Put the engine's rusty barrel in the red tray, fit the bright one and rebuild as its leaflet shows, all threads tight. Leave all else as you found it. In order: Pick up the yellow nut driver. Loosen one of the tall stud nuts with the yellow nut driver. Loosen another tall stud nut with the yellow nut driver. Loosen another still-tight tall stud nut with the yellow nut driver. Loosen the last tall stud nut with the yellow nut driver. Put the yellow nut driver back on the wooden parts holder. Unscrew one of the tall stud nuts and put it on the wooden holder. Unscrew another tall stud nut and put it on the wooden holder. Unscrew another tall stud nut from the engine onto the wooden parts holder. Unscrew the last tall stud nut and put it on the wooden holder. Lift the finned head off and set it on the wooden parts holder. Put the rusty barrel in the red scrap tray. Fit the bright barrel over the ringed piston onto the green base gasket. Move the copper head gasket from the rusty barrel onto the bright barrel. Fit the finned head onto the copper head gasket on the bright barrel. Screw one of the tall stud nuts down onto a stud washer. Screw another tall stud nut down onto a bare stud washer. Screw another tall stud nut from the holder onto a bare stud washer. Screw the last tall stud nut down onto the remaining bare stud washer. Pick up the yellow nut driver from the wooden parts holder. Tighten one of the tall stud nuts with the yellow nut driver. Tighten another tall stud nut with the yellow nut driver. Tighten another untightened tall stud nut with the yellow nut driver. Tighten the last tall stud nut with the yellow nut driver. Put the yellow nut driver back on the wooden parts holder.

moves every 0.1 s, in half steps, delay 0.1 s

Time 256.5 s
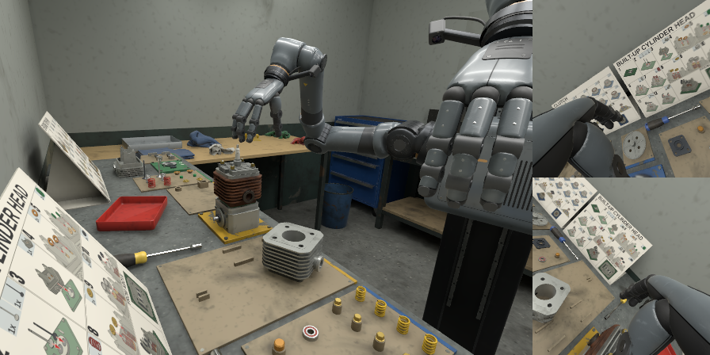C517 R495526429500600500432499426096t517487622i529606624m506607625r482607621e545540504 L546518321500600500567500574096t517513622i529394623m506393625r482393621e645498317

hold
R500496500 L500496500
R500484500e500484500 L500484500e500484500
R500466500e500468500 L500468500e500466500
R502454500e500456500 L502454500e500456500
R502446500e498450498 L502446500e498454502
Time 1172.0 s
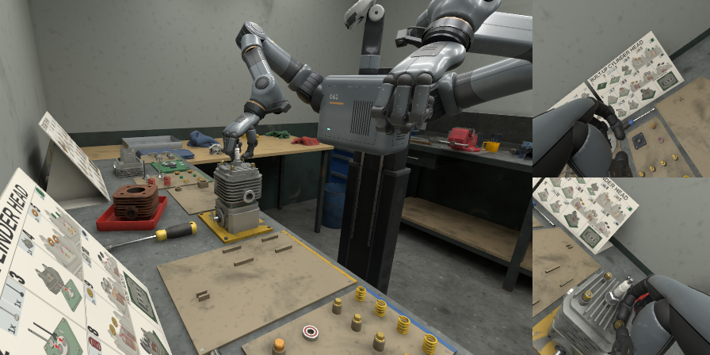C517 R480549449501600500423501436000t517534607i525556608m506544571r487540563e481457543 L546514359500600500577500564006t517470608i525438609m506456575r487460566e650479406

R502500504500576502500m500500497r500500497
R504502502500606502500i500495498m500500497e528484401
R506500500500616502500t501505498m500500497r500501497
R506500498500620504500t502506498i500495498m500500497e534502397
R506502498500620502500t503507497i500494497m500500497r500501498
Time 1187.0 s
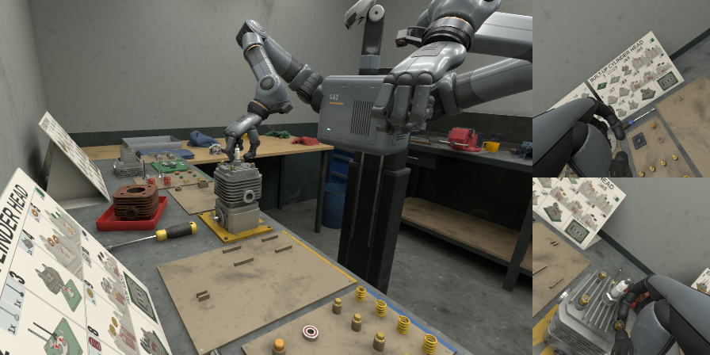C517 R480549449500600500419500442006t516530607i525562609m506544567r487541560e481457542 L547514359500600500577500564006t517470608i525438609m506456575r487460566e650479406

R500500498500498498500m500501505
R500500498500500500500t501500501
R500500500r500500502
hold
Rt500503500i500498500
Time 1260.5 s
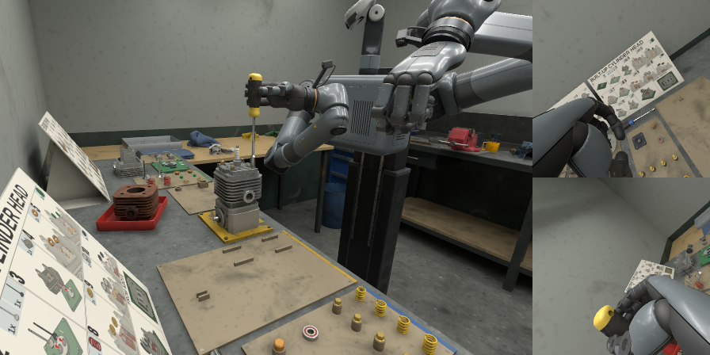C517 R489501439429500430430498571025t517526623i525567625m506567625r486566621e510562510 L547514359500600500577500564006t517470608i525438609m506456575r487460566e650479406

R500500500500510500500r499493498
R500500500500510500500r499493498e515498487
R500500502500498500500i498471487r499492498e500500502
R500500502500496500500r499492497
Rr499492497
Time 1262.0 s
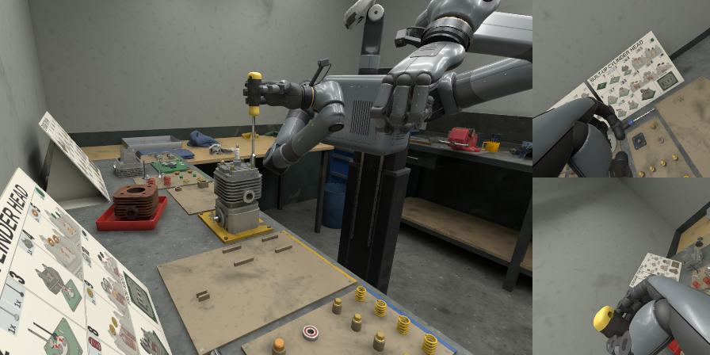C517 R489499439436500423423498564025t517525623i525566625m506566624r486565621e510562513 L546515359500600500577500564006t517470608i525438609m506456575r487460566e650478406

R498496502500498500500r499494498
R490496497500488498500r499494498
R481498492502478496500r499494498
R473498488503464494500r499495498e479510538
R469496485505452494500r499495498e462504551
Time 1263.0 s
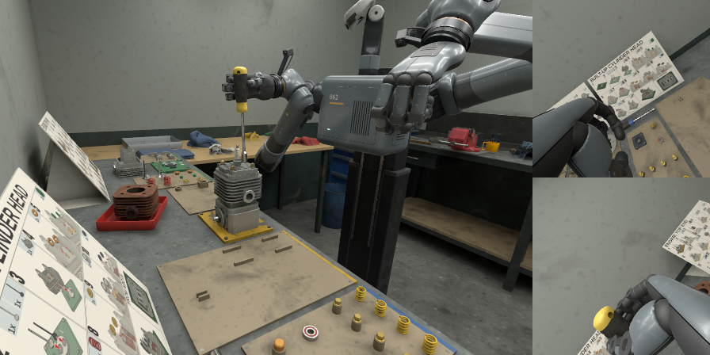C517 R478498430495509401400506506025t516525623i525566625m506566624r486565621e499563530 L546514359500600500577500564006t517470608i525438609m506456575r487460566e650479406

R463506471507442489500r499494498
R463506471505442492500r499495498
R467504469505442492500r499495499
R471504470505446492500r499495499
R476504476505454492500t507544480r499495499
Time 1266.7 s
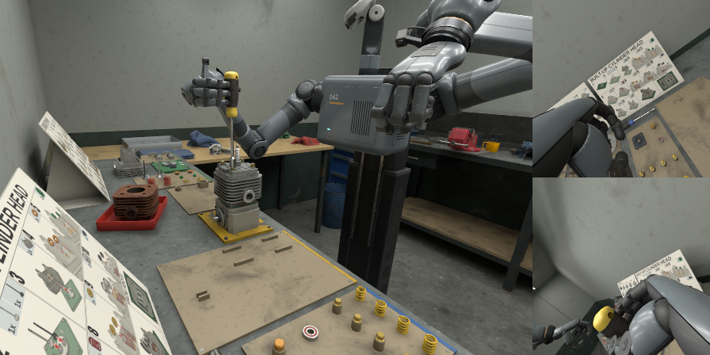C517 R473501430587500451451499413025t517524623i525566625m506566624r486565621e486554535 L546514359500600500577500564006t517470608i525438609m506456575r487460566e650479406

R502500502500514500500r499494498
R502500504502524500500r499494498
R504500506502528500500r499495499
R504502506500530500500r499495499
R504502506500530498500r499495499
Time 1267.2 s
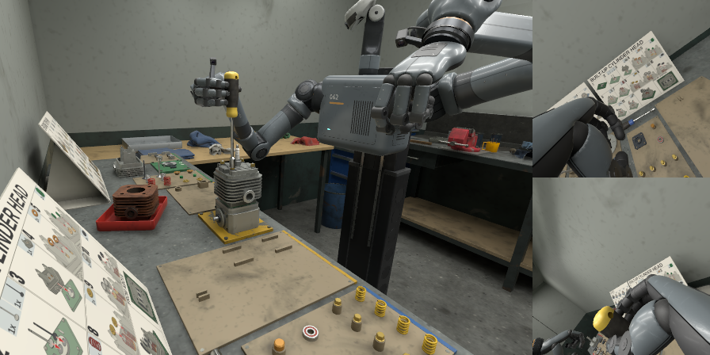C517 R473501430577501437437500422025t517524623i525566625m506566624r486565621e490558541 L547514359500600500577500564006t517470608i525438609m506456575r487460566e650479406

R504502504500528498500r499494498
R504502504500528500500r499494498
R506502503500530500500r499494498
R506502503500530498500r499495498
R504502504500530498500r499495498
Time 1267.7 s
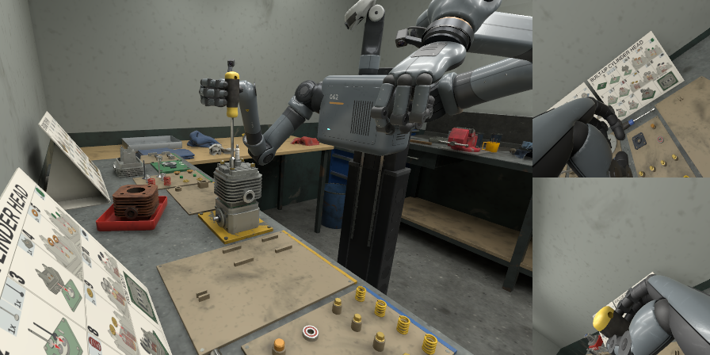C517 R474501431558500418418499442025t517525623i525566625m506566624r486565621e497564543 L547514359500600500577500564006t517470608i525438609m506456575r487460566e650479406

R504502502502530500500r499495499
R506502501502530500500r499495499
R506502501500530498500r499495499
R504502502500530498500t507544480r499494498
R504502502500530498500r499494498e536514479
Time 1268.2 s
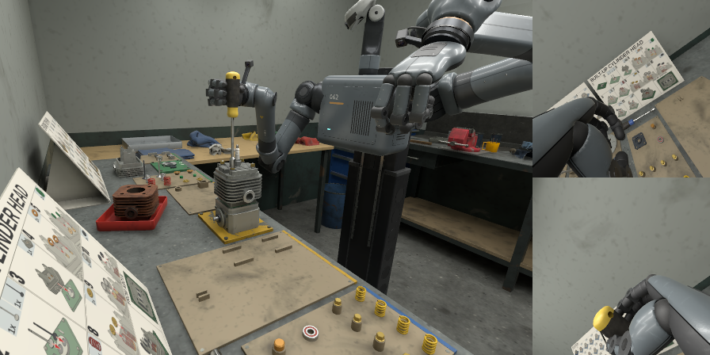C517 R474501431536501407407499464025t517525623i525566625m506567624r486565621e506570538 L547514359500600500577500564006t517470608i525438609m506456575r487460566e650479406

R506502500500530498500r499494498e523508488
R506502500500530500500r499494498e517506489
R504502502500528500500r499494498e515504489
R502502500500520498500r499494498e509502489
R502502498502514498500r499494498e505500492
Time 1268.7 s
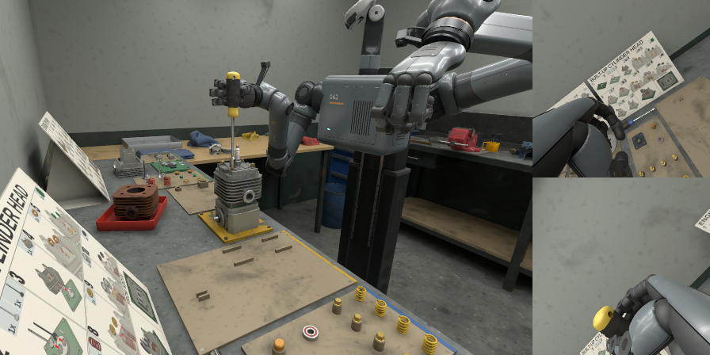C517 R475501431511500401401499489025t517525623i525566625m506567625r486565621e512572535 L547514359500600500577500564006t517470608i525438609m506456575r487460566e650479406

R502502500502512500500r499494498e503500494
R500502500500512500500r499494498e503500494
R500502500500512498500r499494498e501500494
R502502500500512498500r499494498
R502502500500512500500r499494498e501500494
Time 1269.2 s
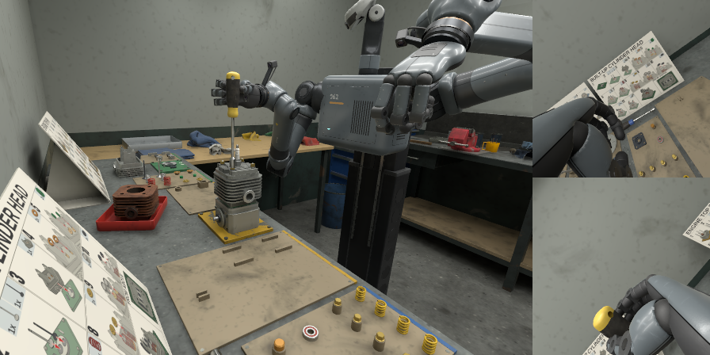C517 R475501431501500400400499499025t517525623i525566625m506567625r486566621e513572533 L547514359500600500577500564006t517470608i525438609m506456575r487460566e650478406

R502502500500512500500r499494498e496498494
R500502500502512498500r499494498
R500502500502512498500r499494498e499496492
R502502498500512500500r499494498e496496494
R502502498500516500500r499494498e493496493
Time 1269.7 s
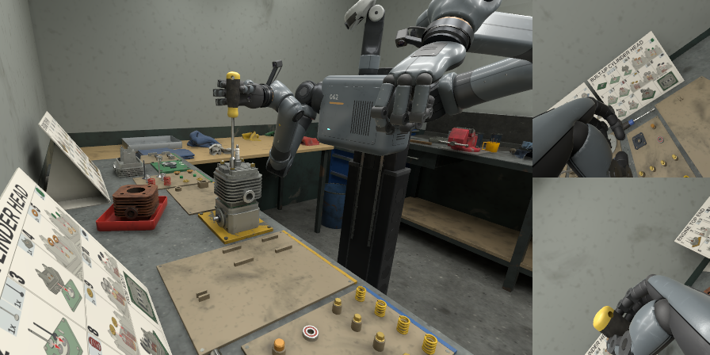C517 R475501431492501400400499508025t517525623i525566625m506567625r486566621e511571532 L547514359500600500577500564006t517470608i525438609m506456575r487460566e650478406

R502502500500522498500r499494498e489492485
R504502500500528498500r499494498e482486479
R506502498500532498500r499494498e478482474
R504502498500530498500r499494498e478480472
R502502498502522500500r499494498
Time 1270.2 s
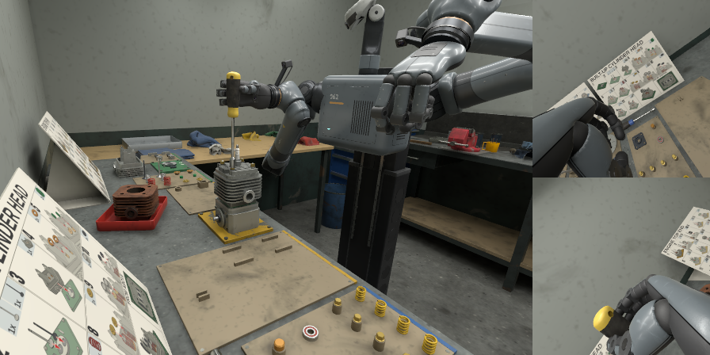C517 R476501431474500403403499526025t517525623i525567625m506567625r486566621e508568529 L547514359500600500577500564006t517470608i525438609m506456575r487460566e650478406

R502502498502516500500r499494498e490490481
R502502500500514498500r499494498e489488485
R500502500500514498500r499494498
R500502498500514500500r499494498e493490485
R500500500500498500500r499494498e500502504
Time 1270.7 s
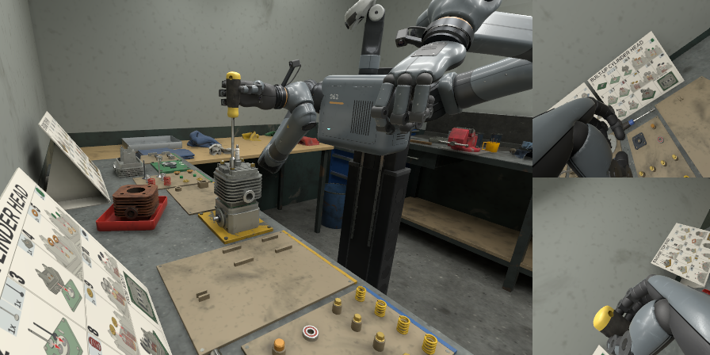C517 R476501431461500408408499539025t517525623i525567625m506567625r486566621e504565524 L546514359500600500577500564006t517470608i525438609m506456575r487460566e650478406

Rr499494498
Rr499494498
Rr499494498
Rr499494498
Rr499494498
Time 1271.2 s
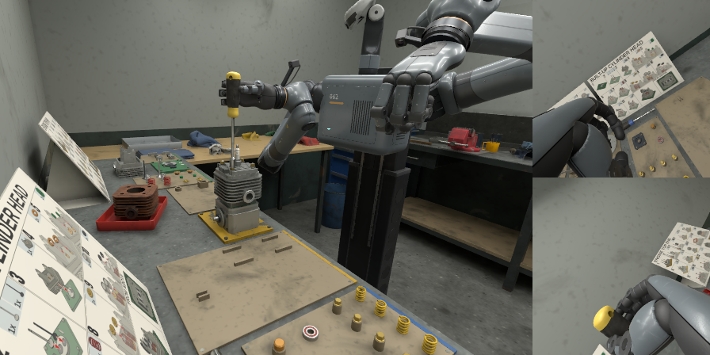C517 R476501431463500407407499537025t517525623i525567625m506567625r486566621e504565526 L546514359500600500577500564006t517470608i525438609m506456575r487460566e650478406

R500500500500506500500r499494498e493494493
R502500502500510500500r499494498e487488489
R502500500500512498500r499494498e487486487
R500500500500512498500t507543481r499494498
R502500500500514500500r499494498e495492484
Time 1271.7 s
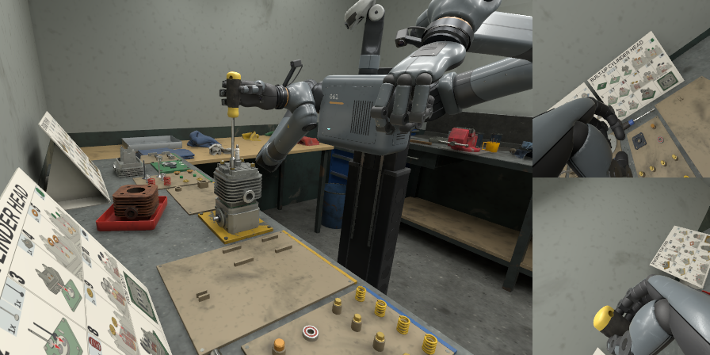C517 R476501431459500409409499541025t517525623i525567625m506567625r486566621e502563525 L546514359500600500577500564006t517470608i525438609m506456575r487460566e650478406

R502500500500514500500r499494498
R500500500500500500500m500483492r499494498
Rr499494498
Rr499494498
R500500502r499494499
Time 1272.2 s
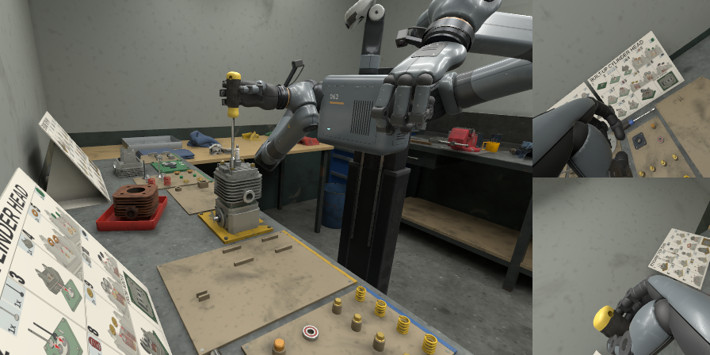C517 R476501431457500410410499543025t517525623i525567625m506567625r486566621e501563524 L546514359500600500577500564006t517470608i525438609m506456575r487460566e650478406

Rr499495499
Rr499494498
R500500500500506498500r499493498
R500500500500510498500r499494498
R502500500500512500500r499494498
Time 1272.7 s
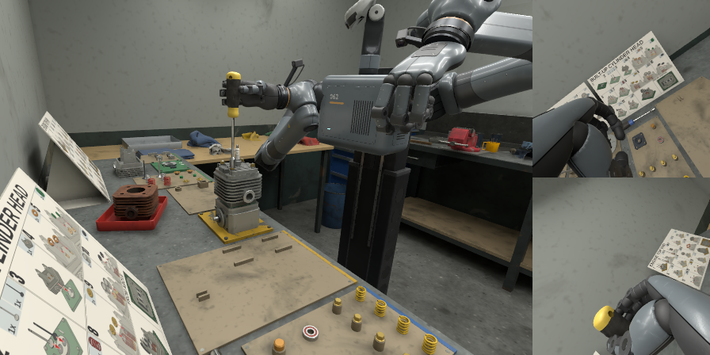C517 R476501431456500410410499544025t517525623i525567625m506567625r486566621e501562523 L546514359500600500577500564006t517470608i525438609m506456575r487460566e650478406

R502500500500512500500t508543481r499494498
R502500500500512500500r499494498
R502500500500512500500r499494498
R502500502500512500500r499494498
Rr499494498
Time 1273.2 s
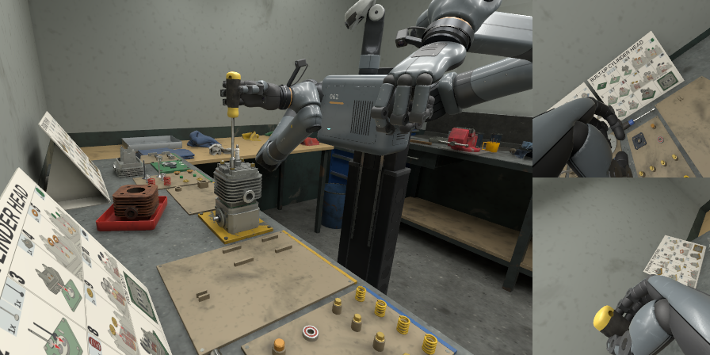C517 R476501431450500414414499550025t517525623i525567625m506567625r486566621e502562520 L546514359500600500577500564006t517470608i525438609m506456575r487460566e650478406

R502500500498508498500r499494498
Rr499494498
R500498500500508500500r499494498
R500500500500508500500r499494498
R502500502500508498500t507542481r499494498
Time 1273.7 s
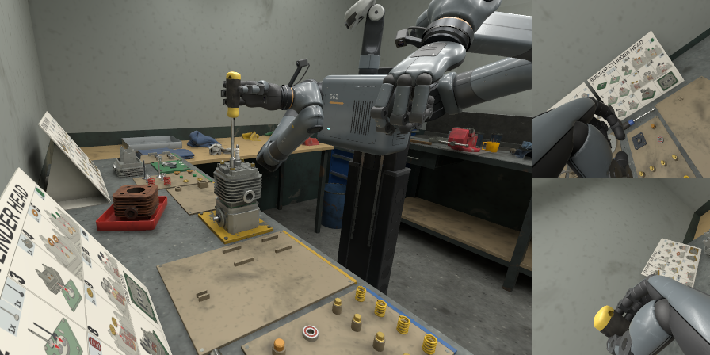C517 R476501430447500415415499553025t517526623i525567625m506567625r486566621e503561518 L546514359500600500577500564006t517470608i525438609m506456575r487460566e650478406

R502500502500508498500r499494498
R500500500500508500500r499494498
R500500500500508500500r499494498
Rr499494498
R502500502500508498500r499494498
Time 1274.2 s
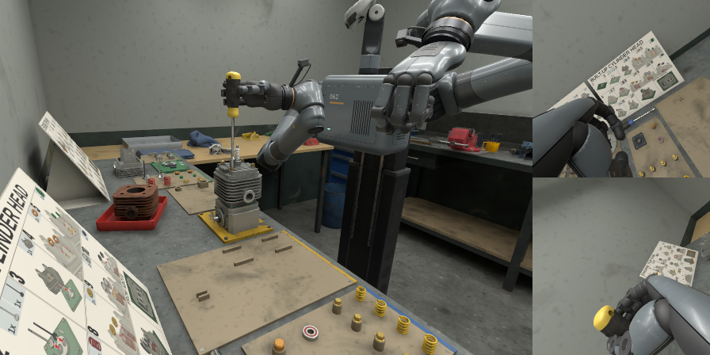C517 R476501430444500417417499556025t517526623i525567625m506567625r486566621e503561517 L546514359500600500577500564006t517470608i525438609m506456575r487460566e650478406

R502500502498510500500r499494498
R502500500498514500500r499494498
R500498500500514500500r499494498
R500500500500500500500r499494498
Rr499494498
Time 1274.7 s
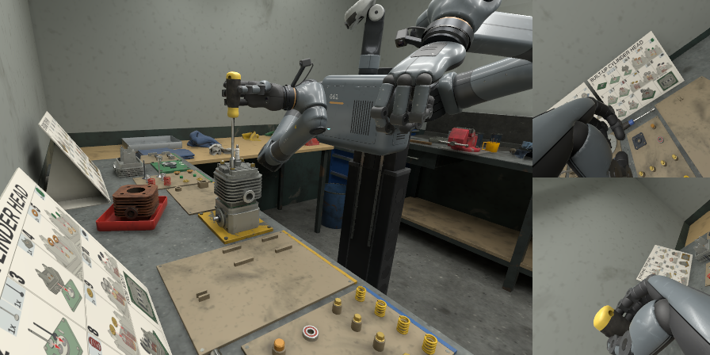C517 R477501430440500420420499560025t517526623i525567625m506567625r486567621e504560515 L546514359500600500577500564006t517470608i525438609m506456575r487460566e650478406

Rr499494498
Rr499494498
Rr499494498
Rr499494498
R498500502500496500500r499494498
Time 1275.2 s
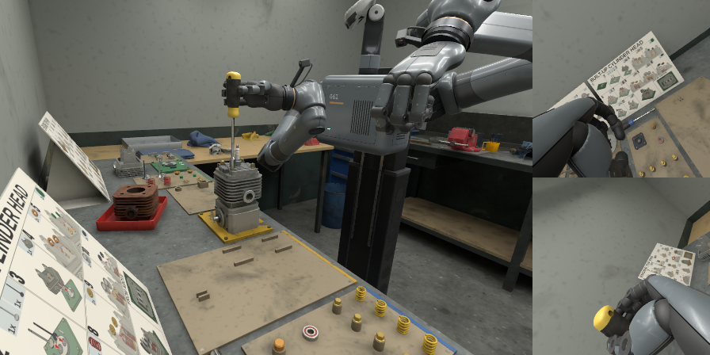C517 R477501430442500419419499558025t517526623i525567625m506567625r486566621e504561516 L546514359500600500577500564006t517470608i525438609m506456575r487460566e650478406

R496500504500482500500r499494498
R496496504500482498500r498494499e484504529
R500492504r498495499
R502488500r498495499e486490497
R504482500r499495499e487492493
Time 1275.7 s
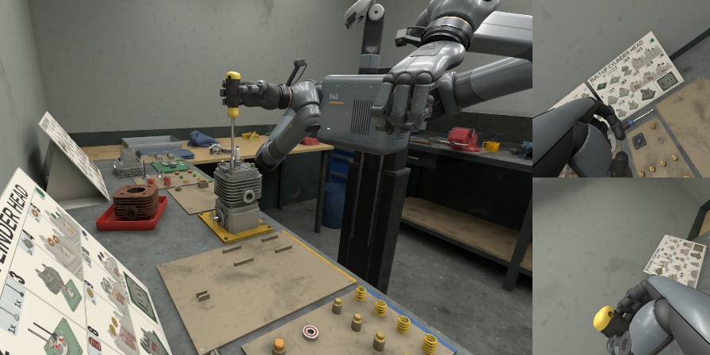C517 R476501431451501413413499549025t517525623i525566625m506567624r486566621e501561520 L546514359500600500577500564006t517470608i525438609m506456575r487460566e650478406

R504480502t508543481r499495499
R502484504r499495499
Rr499495499
R498502500500500500500t506544480r499495499
Rr499496499
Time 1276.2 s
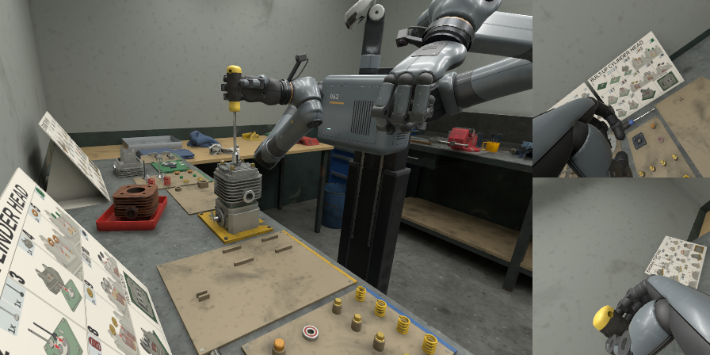C517 R476498431450500413413499550025t518524623i525566625m506566624r486564621e500560519 L547514359500600500577500564006t517470608i525438609m506456575r487460566e650478406

R500500500m500485493r499496499
R502498502500498502500r499495499
Rr499495499
R500500502500496500500r499495499
R502500502500488498500r499495499
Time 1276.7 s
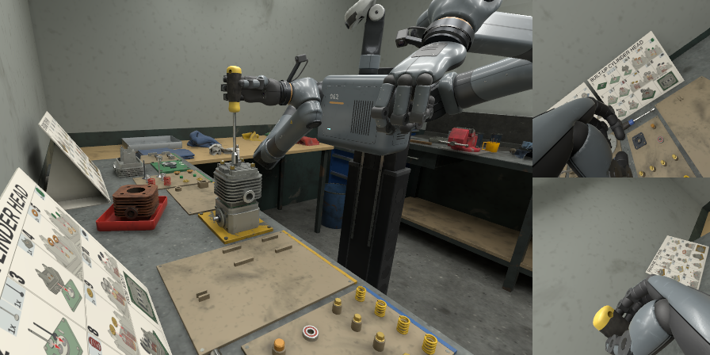C517 R477498431452500413413498548025t518524623i525566625m506566624r486564621e500560520 L547514359500600500577500564006t517470608i525438609m506456575r487460566e650478406

R502498504502478498500r499495499
R504498506506464498500r499495498
R509498507506452496500r499495498e485510557
R513496509506446496500t505544480r499495498e481506566
R515496507508442495500r499496499e479500566
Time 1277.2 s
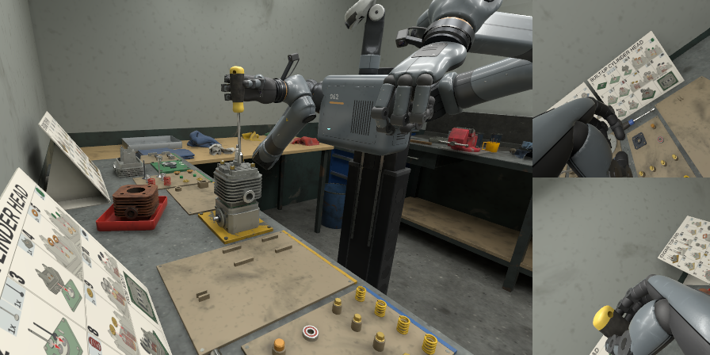C517 R479498431481504402402500519025t518524623i525566625m506566624r486563621e497563532 L547514359500600500577500564006t517470608i525438609m506456575r487460566e650478406

R516498505508442495500r499496499e475492562
R518498502506442496500r499496499e469484561
R516498501508440495500r499495499
R510500501508440495500r499495499
R496502504508442495500r499495499
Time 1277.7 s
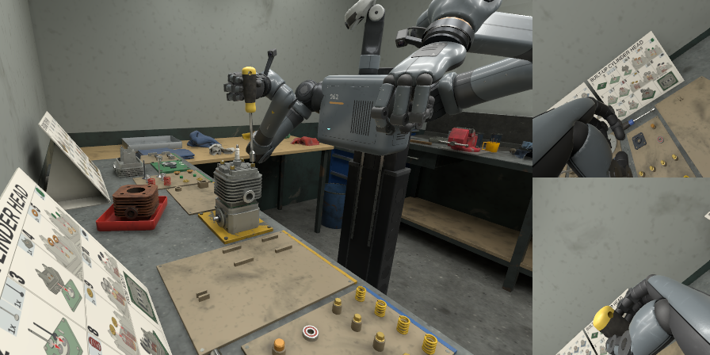C517 R485498432535510407406505465025t517524623i525566625m506566624r486564621e488557548 L547514359500600500577500564006t517470608i525438609m506456575r487460566e650478406

R482504505508444495500r499495498
R477502508506446496500r499495498e466454523
R477502508506444496500r499495498e475468494
R480502506508442495500r499496499e476468472
R481502508508442497500r499496499e476468454
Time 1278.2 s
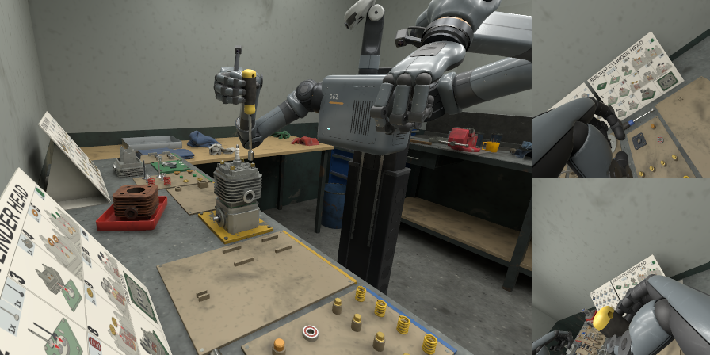C517 R482499434577512438437512424025t517524623i525566624m506566624r486564621e479546552 L546514359500600500577500564006t517470608i525438609m506456575r487460566e650478406

R483502507506444498500r499496499
R487500509506450496500r499496499
R493500507504462498500r499495499
R496500504502476500500m500486494r499495499
R498500504502488500500r499495499
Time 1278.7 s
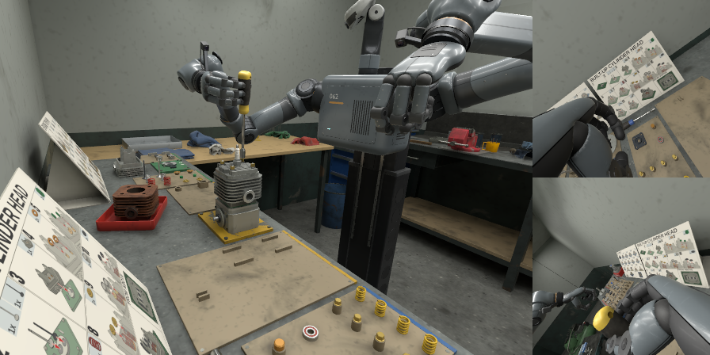C517 R480500437597511477475517405025t517524623i525566624m506566624r486564621e476540539 L546515359500600500577500564006t517470608i525438609m506456575r487460566e650478406

Rr499495498
Rr499495498
Rr499495498
Rr499496499
R500502498502506500500r499496499
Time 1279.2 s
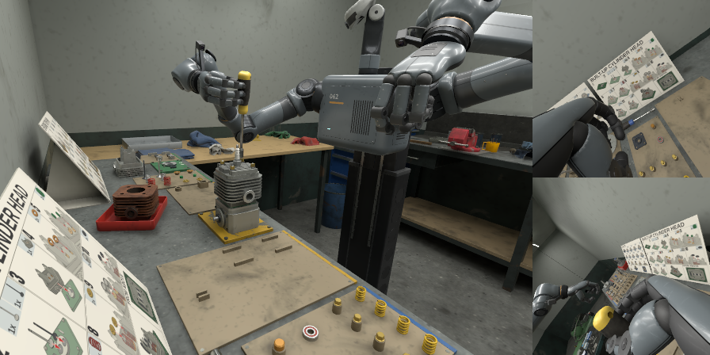C517 R480500438597511480478518404025t517524623i525566624m506566624r486564621e476539538 L546514359500600500577500564006t517470608i525438609m506456575r487460566e650478406

R498504498502512498500t505544480r499496499
R498504500r499496499
R500504502500504500500r499495499
R500504500r499495499
R500502498500498500500r499495499
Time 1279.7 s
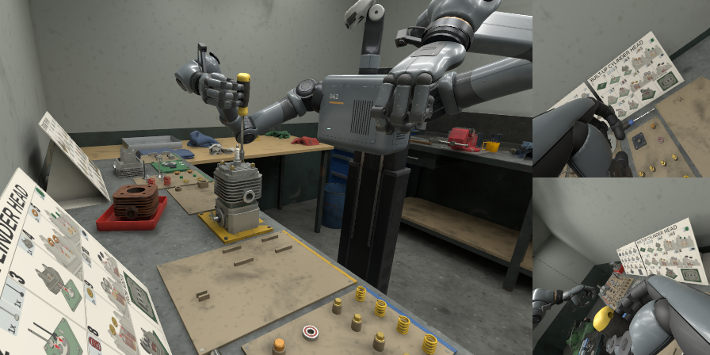C517 R479501437596510474472519406025t517524623i525566624m506566624r486564621e476541541 L546514359500600500577500564006t517470608i525438609m506456575r487460566e650478406

R500502498502484496500r499495498
R500502498501470494500r499495498
R498502496501466492500r499495498
R498500496501464492500r499495499
R498500496501464492500r498496499
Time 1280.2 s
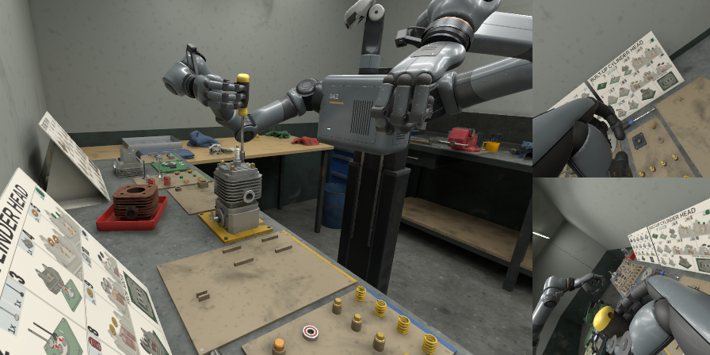C517 R479501437600504499498521402025t517524623i525566624m506566624r486564621e475536530 L546515359500600500577500564006t517470608i525438609m506456575r487460566e650478406

R500500500501466492500r499495499
R499498514494480495500r499495499
R496496528484492497500r499495498
R493496535480498498500r499495498
R493496535478500496500r499495498
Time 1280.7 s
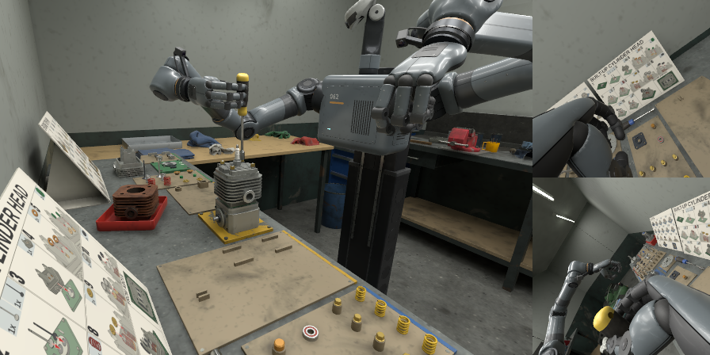C517 R478501442599501515515511402025t516524623i525566624m506566624r486565621e476535525 L547514359500600500577500564006t517470608i525438609m506456575r487460566e650478406

R495498533478500496500r498495499
R494498529480500496500r498496499
R497500516r498495499
R500500506496500500500r498495499
Rr499495499
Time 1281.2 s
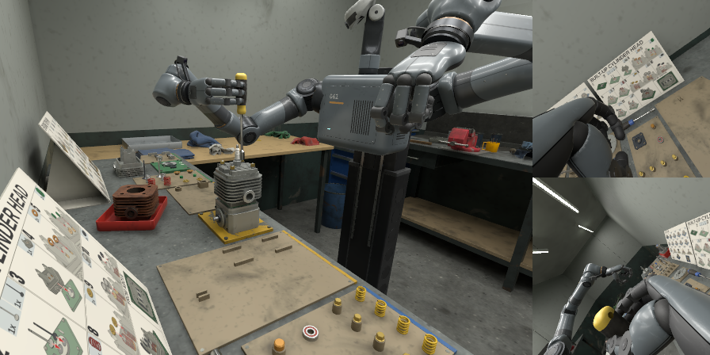C517 R477501448599500514514498401025t517524623i525566624m506566624r486564621e478539529 L546514359500600500577500564006t517470608i525438609m506456575r487460566e650478406

Rr499495499
Rr499495498
Rr499495498
R500500500500502500500r499495498
R500500502498512500500r499495499
R500500506498522500500r498496499
R499500508500528500500i498473489r498496499
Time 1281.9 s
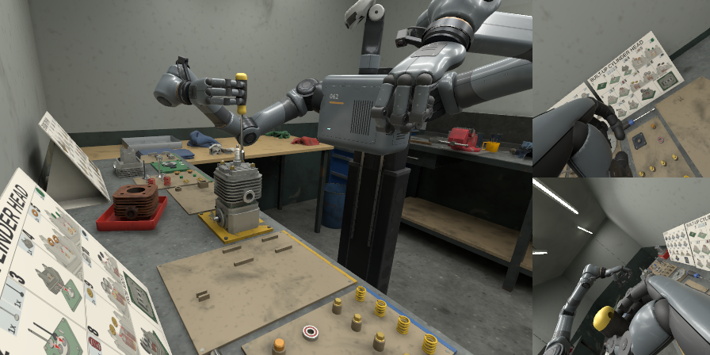C517 R477501448600501508508497400025t517524623i525566624m506566624r486564621e478542533 L546515359500600500577500564006t517470608i525438609m506456575r487460566e650478406

R501502508500528500500r499495499
R500502506498528498500r499495499
R500502506498528498500r499495498
R502502506500528500500r499495498
R502502506500528500500r499495498
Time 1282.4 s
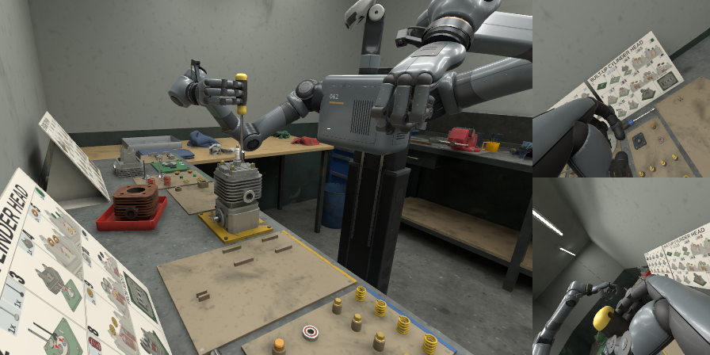C517 R477501449598500482482497402025t517524623i525566625m506566624r486564621e482550545 L547514359500600500577500564006t517470608i525438609m506456575r487460566e650478406

R502502506500530500500r498496499
R502502506500530500500r498496499
R502502506500528500500r498496499
R502502504500528500500r499495499
R502500504500528500500r499495499
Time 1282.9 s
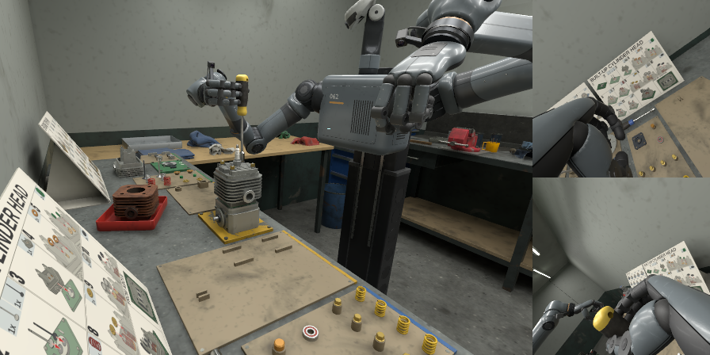C517 R477502450590501456456497410025t517524623i525566625m506566624r486564621e487554557 L547514359500600500577500564006t517470608i525438609m506456575r487460566e650478406

R504500506498528500500m500486495r499495499
R504500506498528498500r499495498
R504500504500528498500r499495498
R504500504500528500500m500486494r499495499
R504500504500528500500r498496499
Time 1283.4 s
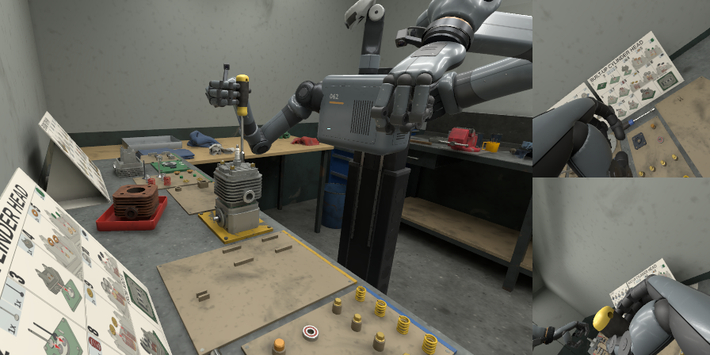C517 R478502450575500434434497425025t517524623i525566625m506566624r486564621e492556568 L546514359500600500577500564006t517470608i525438609m506456575r487460566e650478406

R504500504500528500500r499495499
R504500504498528500500r499495498
R506500503498528500500r499495498
R506500503500528500500r499495499
R504500502500526500500r498496499
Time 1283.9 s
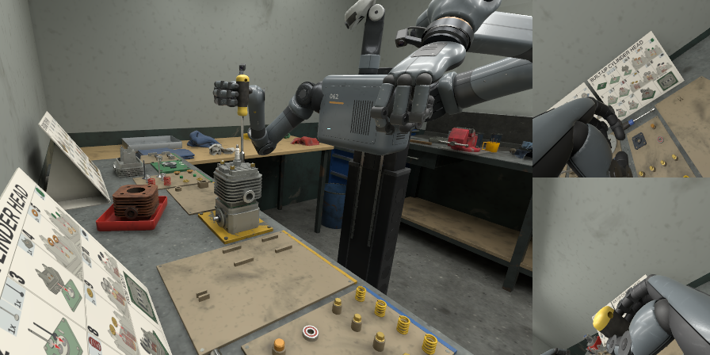C517 R478502451555500417417497445025t517524623i525566625m506566624r486564621e499561570 L546514359500600500577500564006t517470608i525438609m506456575r487460566e650478406

R498498502500526498500r498495499e498490520
R500500502498520498500r499495499e459436568
R504500504r499495499e464442555
Rr499495499e488478519
R500500500500500500500r499495498
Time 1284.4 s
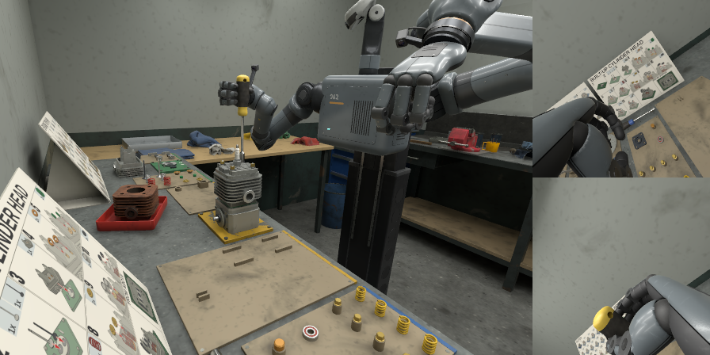C517 R479502451541500409409497459025t517524623i525566625m506566624r486564621e495554578 L546514359500600500577500564006t517470608i525438609m506456575r487460566e650479406

Rr499494498
R500500498500498500500r499495498
R498500498500490500500r499495499
R496498500500486500500r498495499
R496492500r498496499
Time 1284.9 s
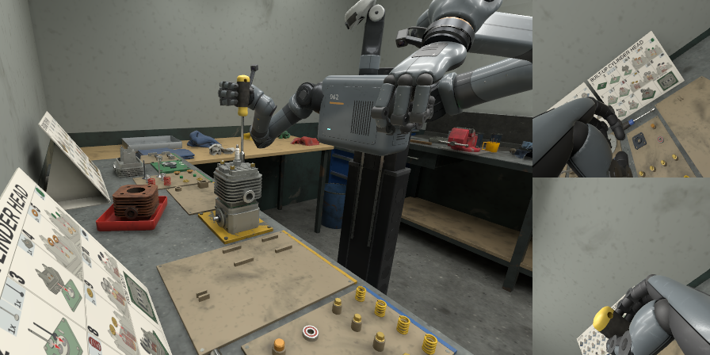C517 R479502451545500411411497455025t517524623i525566625m506566624r486564621e492549581 L547514359500600500577500564006t517470608i525438609m506456575r487460566e650479406

R500488500r499495499
R502484500r499495499
R501484494504496502500r499495499
R502490474514482503500r499495498
R500498458522470502500r499494498
